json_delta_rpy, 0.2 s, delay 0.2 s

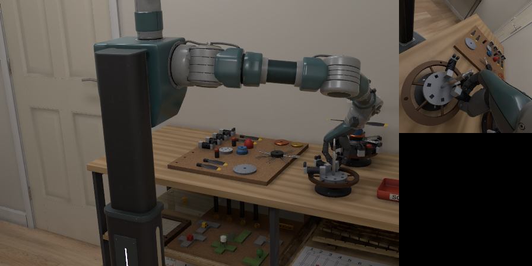R 463 -438 81, 8 -10 -99, 7 99 -9, 20, tips 14 29 124, 23 64 125, 6 63 126, -10 43 56, -22 41 51. Base. Camera -1135 -737 695, 85 43 -30, 43 -90 -5

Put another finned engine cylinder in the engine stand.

{"arm": {"position": {"x": -0.7, "y": -1.3, "z": -1.8}, "rotation": {"roll": 2.1, "pitch": 0.3, "yaw": 1.6}, "grip": 0.05}}
